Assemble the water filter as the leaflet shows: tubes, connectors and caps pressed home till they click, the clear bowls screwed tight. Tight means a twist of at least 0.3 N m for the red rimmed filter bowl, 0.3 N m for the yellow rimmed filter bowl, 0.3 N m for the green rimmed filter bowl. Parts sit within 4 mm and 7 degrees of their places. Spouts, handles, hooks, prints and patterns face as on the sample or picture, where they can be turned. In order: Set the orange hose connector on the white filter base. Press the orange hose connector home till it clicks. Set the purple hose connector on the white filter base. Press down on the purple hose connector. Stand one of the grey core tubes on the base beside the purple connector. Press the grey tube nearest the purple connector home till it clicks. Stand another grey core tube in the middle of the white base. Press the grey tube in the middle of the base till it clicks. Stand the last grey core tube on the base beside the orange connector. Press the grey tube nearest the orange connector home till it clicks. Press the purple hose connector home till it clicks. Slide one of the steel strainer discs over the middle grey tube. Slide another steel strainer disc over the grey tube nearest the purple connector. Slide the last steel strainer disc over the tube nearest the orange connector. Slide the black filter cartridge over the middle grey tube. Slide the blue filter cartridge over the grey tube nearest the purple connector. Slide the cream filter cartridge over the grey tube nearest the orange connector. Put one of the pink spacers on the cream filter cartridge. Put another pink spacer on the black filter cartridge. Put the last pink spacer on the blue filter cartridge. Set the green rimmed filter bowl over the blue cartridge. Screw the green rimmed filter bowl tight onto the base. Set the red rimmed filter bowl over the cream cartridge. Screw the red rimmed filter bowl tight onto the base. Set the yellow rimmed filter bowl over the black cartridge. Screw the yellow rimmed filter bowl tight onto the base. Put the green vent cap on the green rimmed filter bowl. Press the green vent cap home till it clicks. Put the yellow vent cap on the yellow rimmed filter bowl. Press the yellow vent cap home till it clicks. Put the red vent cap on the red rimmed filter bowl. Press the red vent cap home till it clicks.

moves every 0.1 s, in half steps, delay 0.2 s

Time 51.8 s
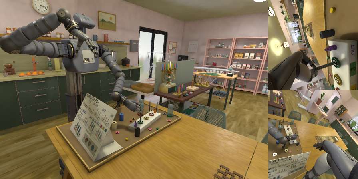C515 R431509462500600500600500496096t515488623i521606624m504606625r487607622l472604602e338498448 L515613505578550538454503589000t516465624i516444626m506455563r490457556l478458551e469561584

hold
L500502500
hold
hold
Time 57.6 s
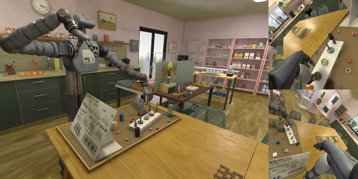C515 R431509462500600500600500496096t515488623i521606624m504606625r487607622l472604602e338498448 L530607542500600500460500592013t515473624i515434625m507456574r490460566l478461560e486555636

L534514600
L533510597500504500500
L528510590500504500500
L526510576500504500500
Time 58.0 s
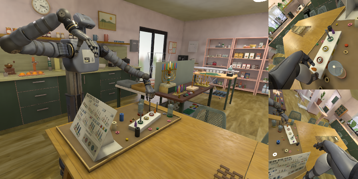C515 R431509462500600500600500496096t515488623i521606624m504606625r487607622l472604602e338498448 L537610563500600500463500593013t515473624i515434625m507456574r490460566l478461560e485551651

L519508557
L512506538
L508502521501502502500
L504500511
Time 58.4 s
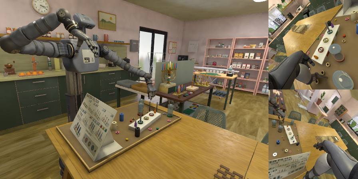C515 R431509462500600500600500496096t515488623i521606624m504606625r487607622l472604602e338498448 L542612580501600500465501594013t515473624i515434625m507456574r490460566l478461560e482548659

hold
hold
hold
hold
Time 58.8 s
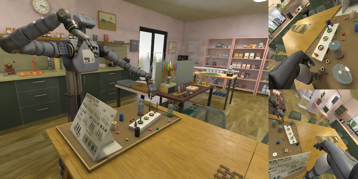C515 R431509462500600500600500496096t515488623i521606624m504606625r487607622l472604602e338498448 L543612583500600500466500594013t515473624i515434625m507456574r490460566l478461560e482547660

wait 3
L499514498
L499528498
L500544500
L500550500
L498544501
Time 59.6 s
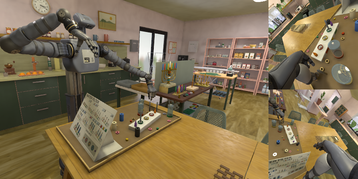C515 R431509462500600500600500496096t515488623i521606624m504606625r487607622l472604602e338498448 L543614583500600500466500594013t515473624i515434625m507456574r490460566l478461560e482549659

L500530500501500497500t500497500i500503500
L500516500t500496500i500504500
L500508500i500504500
Lt500496500i500504500
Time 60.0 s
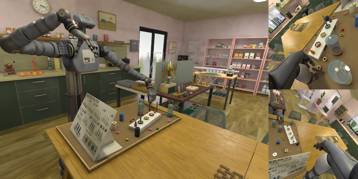C515 R431509462500600500600500496096t515488623i521606624m504606625r487607622l472604602e338498448 L543624583500600500466500594013t515473624i515434625m507456574r490460566l478461560e481552656

Lt500496500i500504500
Li501504500
Lt500496500i501505500
Lt500496500i501505500
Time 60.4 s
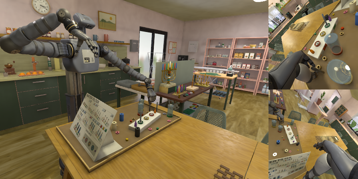C515 R431509462500600500600500496096t515488623i521606624m504606625r487607622l472604602e338498448 L543625583501600500466500594005t515468624i515439625m507456574r490460566l478461560e481553656

Lt500499500i500502500
L500498500t500496498i500504498r500500499l501500499
L500486500t501491496i501509496m500500497r500500497l501500497e505488509
L499470498t501487495i502512495
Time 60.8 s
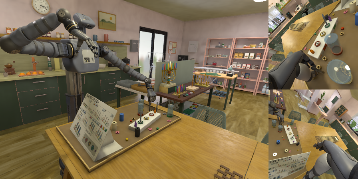C515 R431509462500600500600500496096t515488623i521606624m504606625r487607622l472604602e338498448 L543625583501600500466500594002t515466625i516442626m507456574r490460566l478461560e481553656

L497454491t501488496i502511496m500500497r500500497
L493448475m500500497r500500497l501500497
L486458443m500500497
L479472412m500500497r500500497
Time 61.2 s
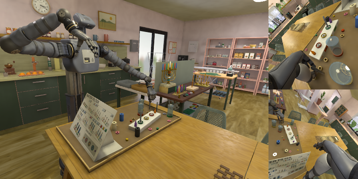C515 R431509462500600500600500496096t515488623i521606624m504606625r487607622l472604602e338498448 L543619582501600500466500594000t515464623i516443625m507456571r490460563l479461557e482550658

L474482393m500500497r500500497l500500498
L475484390
L475484392t502489497m500500497r500499497l500499498
L476482394
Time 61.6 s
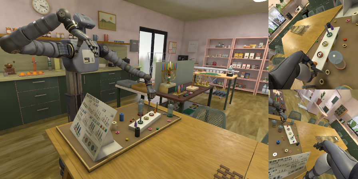C515 R431509462500600500600500496096t515488623i521606624m504606625r487607622l472604602e338498448 L539612565501600500466500594000t515464623i516443625m507456568r490460560l479461554e485551650

L474482394m500500497l500499499
L474482394
L475486403m500499498r499499499l500499499
L480492416
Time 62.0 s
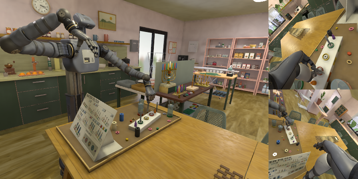C515 R431509462500600500600500496096t515488623i521606624m504606625r487607622l472604602e338498448 L534609542501600501466500594000t515464624i516443625m507456565r491459557l479460552e488554634

L486506445
L492518471r500498499l500499499
L497520491
L499514498499500498500
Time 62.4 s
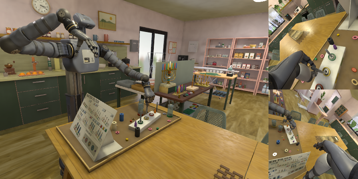C515 R431509461500600500600500496096t515488623i521606624m504606625r487607622l472604602e338498448 L530607525500600501466499594000t515464624i516443625m507455563r490458557l478459551e488555619

L501508502
hold
L500500500
hold
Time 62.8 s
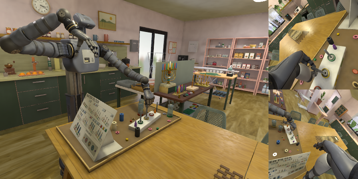C515 R431509462500600500600500496096t515488623i521606624m504606625r487607622l472604602e338498448 L530611523501600501466500594000t515464624i516443625m507455563r490457556l478458551e487556617

hold
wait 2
L501504502497500499500
L501508502496500499500
L499510503496500499500
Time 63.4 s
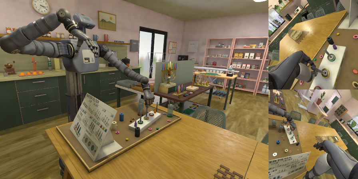C515 R431509462500600500600500496096t515488623i521606624m504606625r487607622l472604602e338498448 L530611523501600501466500594000t515464624i516443625m507455563r490457556l478458551e487556617

L499510503
L499512503
L500512500
L499512498498500501500
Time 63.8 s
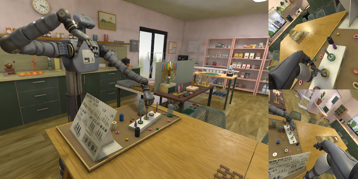C515 R431509462500600500600500496096t515488623i521606624m504606625r487607622l472604602e338498448 L530613524502600498466503594000t515464624i516443625m507455563r490457556l478458551e486558618

L500514500e500498500
hold
hold
L500500500
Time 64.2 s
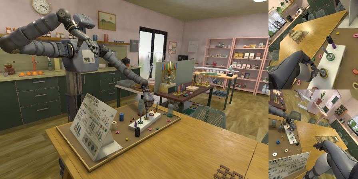C515 R431509462500600500600500496096t515488623i521606624m504606625r487607622l472604602e338498448 L530616524502600497466503594000t515464624i516443625m507455563r490457556l478458551e486558618

hold
Lt501492497i501508497
Lt500497499i500503499
Lt500501500i500499500
Lt500502500i500498500
Lt500503500i500497500
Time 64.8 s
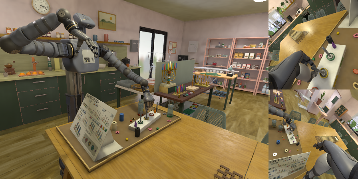C515 R431509462500600500600500496096t515488623i521606624m504606625r487607622l472604602e338498448 L530616524502600497466503594001t515465624i516443625m507455563r490457556l478458551e486558618

Lt500504500i499496500
Lt500504500i499495500m500502503r500502504l500502504
Li499495500m500501503l500501503
Lt500502500m500501507r500502507l501502506
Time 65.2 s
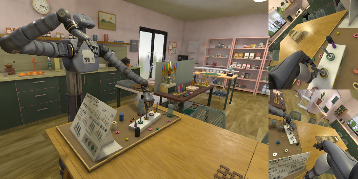C515 R431509462500600500600500496096t515488623i521606624m504606625r487607622l472604602e338498448 L530616524502600497466503594006t515468624i516440625m507455563r490457556l478458551e486558618

Lm500500504r500500504
L500498500r500500504l500500503
L500488500m499501504r500500502l500500502
L500474500502500499500r500500502l500500502
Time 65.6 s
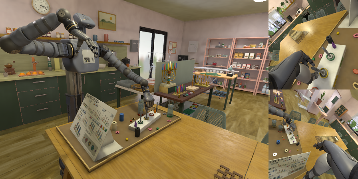C515 R431509462500600500600500496096t515488623i521606624m504606625r487607622l472604602e338498448 L530616524502600497466503594011t515471624i515435625m507456569r490459562l479460556e486558618

L501458497503500501500r500500502
L502452493503500503500m500500502
L506470481503500503500m500499502r500501501
L509496471
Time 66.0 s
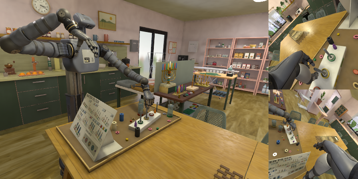C515 R431509462500600500600500496096t515488623i521606624m504606625r487607622l472604602e338498448 L530612524502600498466502594010t515471624i515434625m506458572r490459565l478460558e487556618

L505516479503500501500
L500522494
L496524506
L494530513t500502501
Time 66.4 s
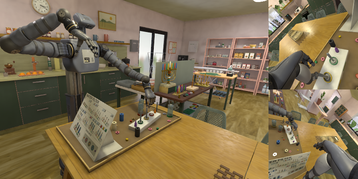C515 R431509462500600500600500496096t515488623i521606624m504606625r487607622l472604602e338498448 L531608519500600500466500594011t515471624i515434625m506457574r490460566l478460559e488554613

L497538514
L498542511t500505502
L497544510t500508503
L499544509t501510503
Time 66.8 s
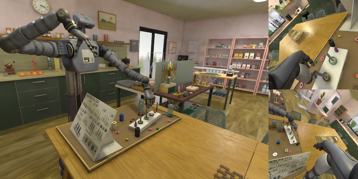C515 R430508462500600500600500496096t515488623i521606624m504606625r487607622l472604602e338498448 L530609520500600499466501594006t515467622i515434625m506457574r490460566l478460559e488555613

Lt501511503
Lt501513504
L499542509t501514504
L499532509t501515504
L500516511t501515504
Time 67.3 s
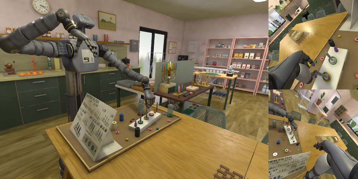C515 R430508462500600500600500496096t515488623i521606624m504606625r487607622l472604602e338498448 L530609520501600499466501594006t515466622i515434625m506457574r490460566l478460559e487555613

L500492511t502515503
L505466513t502511501i500499500
L519456534497496499500t500497499
L530480564500492500500t499492498
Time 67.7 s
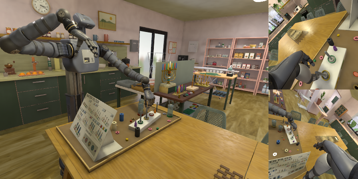C515 R431509462500600500600500496096t515488623i521606624m504606625r487607622l472604602e338498448 L530610521500600501466499594016t515477626i515434625m506457574r490460566l478460559e488555614

L539502584500488500500
L546512590498488501500
L549516593500488500500
L549516593500490500500t500499500e500488559
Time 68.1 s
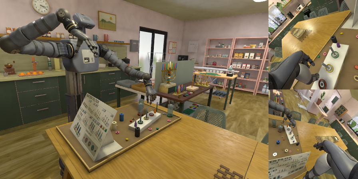C515 R431508462500600500600500496096t515488623i521606624m504606625r487607622l472604602e338498448 L535604530500600501462499593016t515476625i515433625m506457574r490460566l478460559e489553624

L548514591500490500500e499486556
L546514592500488500500e497490550
L546514592500488500500e496492546
L548516591500488500500e495490540
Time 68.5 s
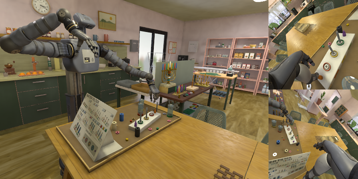C515 R431509462500600500600500496096t515488623i521606624m504606625r487607622l472604602e338498448 L546608552500600500454500589014t515473625i515433625m506457574r490460566l478460559e489552637

L543516584500490500500
L537510572500492500500
L529508556502492499500
L521506539
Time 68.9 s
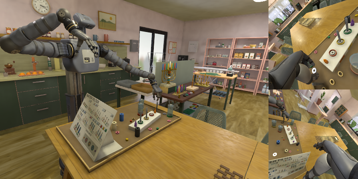C515 R431508462500600500600500496096t515488623i521606624m504606625r487607622l472604602e338498448 L555610569500600500447500585013t515473625i515433625m506457574r490460566l478460559e488550646

L513504525500496500500
L507502514
hold
L501500502
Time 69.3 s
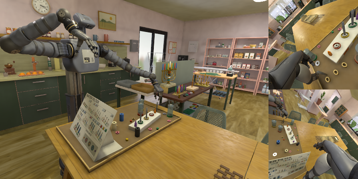C515 R431509462500600500600500496096t515488623i521606624m504606625r487607622l472604602e338498448 L561612581500600500443500582013t515473625i515433625m506457574r490460566l478460559e487549649

hold
hold
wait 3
L500514500
L500528500
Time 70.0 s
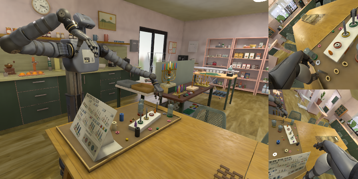C515 R431509462500600500600500496096t515488623i521606624m504606625r487607622l472604602e338498448 L561612581500600500442500582013t515473625i515433625m506457574r490460566l478460559e487549649

L500544500
L500550500
L499544498
L500530500t500495500i500503500
